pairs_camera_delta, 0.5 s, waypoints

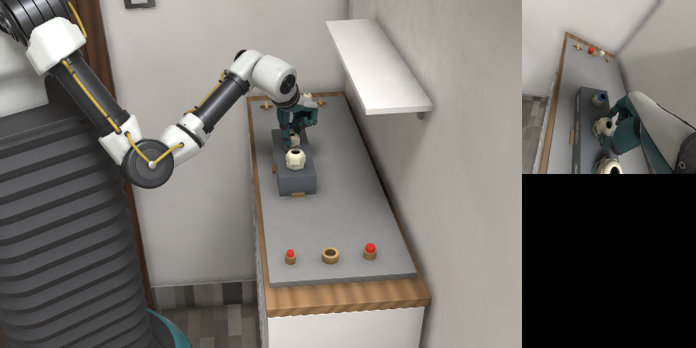R 74 -87 1418, 5 84 54, 47 -49 73, 17, tips 15 24 124, 15 69 125, 6 43 74, -10 40 66, -21 39 59. Base. Camera 796, -3 -84 -54

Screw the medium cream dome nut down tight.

position x=-1 y=+0 z=+0 rotation rx=+2.9 ry=+48.3 rz=+31.0 grip=-17 thumb thumb_x=+2 thumb_y=+17 thumb_z=-4 index index_x=+2 index_y=-16 index_z=-4 middle middle_x=+0 middle_y=+0 middle_z=-5 ring ring_x=+0 ring_y=+0 ring_z=-5 little little_x=+1 little_y=+1 little_z=-5 | base forward=+0 left=+0 turn_left=+0.0
